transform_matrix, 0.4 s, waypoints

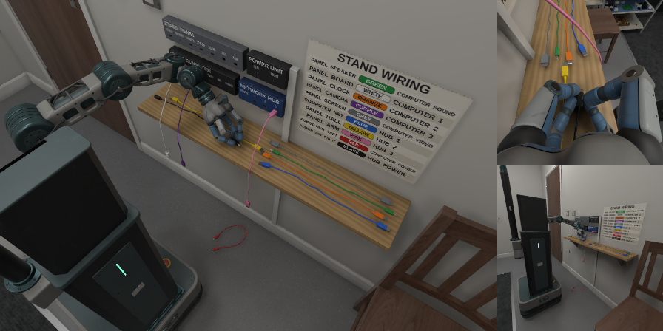R -187 -563 805, -76 6 -64, 51 67 -54, 15, tips 0 -13 158, 21 0 124, 0 20 158, -22 0 159. Base. Camera -701 50 1693, 36 -49 -80, -80 -60 0
matrix: -0.400 0.506 -0.764 -0.187 0.739 0.671 0.057 -0.563 0.542 -0.542 -0.642 0.805; gripper: 0.015; thumb: 0.000 -0.013 0.158; index: 0.021 0.000 0.124; middle: 0.000 0.020 0.158; ring: -0.022 0.000 0.159
base: 0.000 0.000 0.000

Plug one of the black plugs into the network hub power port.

matrix: -0.400 0.505 -0.765 -0.186 0.739 0.671 0.057 -0.563 0.542 -0.543 -0.642 0.816; gripper: 0.011; thumb: 0.000 -0.014 0.158; index: 0.021 0.000 0.125; middle: 0.000 0.016 0.158; ring: -0.016 -0.001 0.158
